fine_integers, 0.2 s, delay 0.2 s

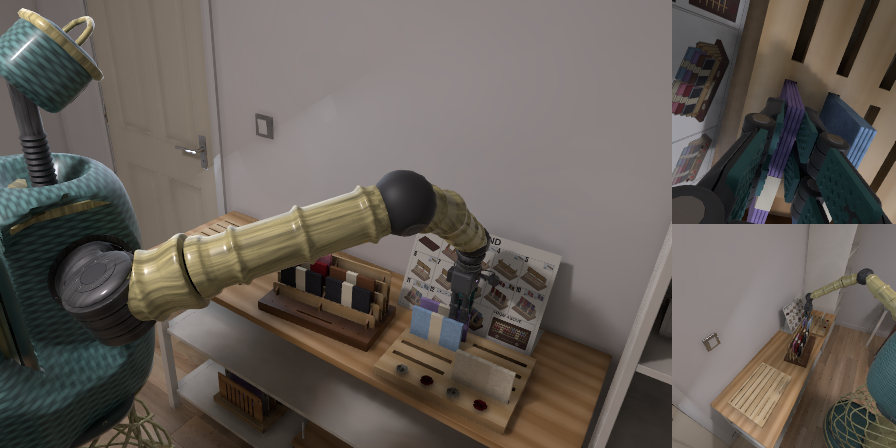R 902 -392 895, 0 0 -100, -97 -25 0, 12. Base. Camera -136 -992 1744, 61 65 -45, 74 -67 3
90198,-39160,89470,-24768,19261,26,1211,0,0,0

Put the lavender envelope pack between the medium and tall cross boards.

90240,-39152,91090,-24774,19261,33,14,1,1,1
